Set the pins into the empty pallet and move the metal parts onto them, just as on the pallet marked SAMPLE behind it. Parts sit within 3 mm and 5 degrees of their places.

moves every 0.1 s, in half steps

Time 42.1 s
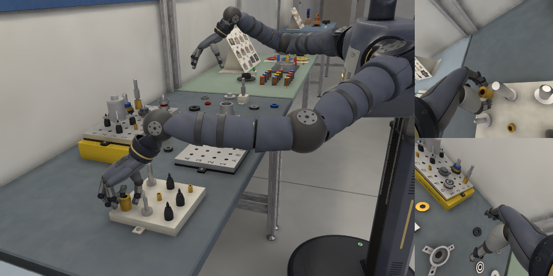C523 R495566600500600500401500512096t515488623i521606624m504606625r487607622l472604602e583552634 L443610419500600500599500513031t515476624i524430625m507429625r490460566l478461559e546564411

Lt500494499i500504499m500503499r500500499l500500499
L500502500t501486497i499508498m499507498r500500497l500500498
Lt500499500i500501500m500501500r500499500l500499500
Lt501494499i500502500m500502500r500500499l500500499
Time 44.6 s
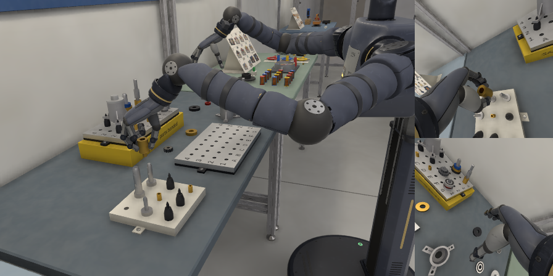C523 R495566600500600500401500512096t515488623i521606624m504606625r487607622l472604602e583552634 L455583445499600500600501498020t515470623i524434625m506435624r490458556l478458551e547558407

L548516597501510499500
L546516598501512499500
L546516598501512499500
L546516598501510499500
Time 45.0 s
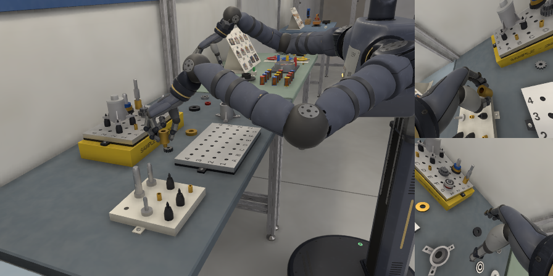C523 R495566600500600500401500512096t515488623i521606624m504606625r487607622l472604602e583552634 L465587467500600500599500490020t515470623i524434625m506435624r490458556l478458551e546561410

L546514598500510500500
L545514597499510499500
L546516596499510499500e481510542
L548516597500510500500e482510543
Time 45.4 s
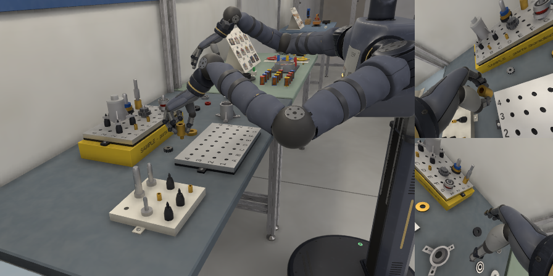C523 R495566600500600500401500512096t515488623i521606624m504606625r487607622l472604602e583552634 L475591488500600500598500482020t515470623i524434625m506435624r490458556l478458551e542565419

L546514598501510499500e482512552
L548514597501510499500e483514556
L546514596500510500500e484512560
L545514597500510500500e486512564
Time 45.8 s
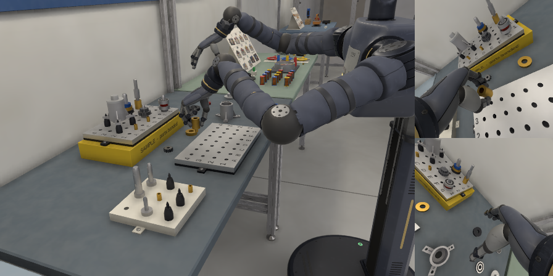C523 R495566600500600500401500512096t515488623i521606624m504606625r487607622l472604602e583552634 L486594510500600500597500475020t515470623i524434625m506435624r490458556l478458551e538568431

L545514597500510500500e488512567
L548516597500510500500e491510570
L546516596500510500500e494508570
L545518591501510501500e498510569
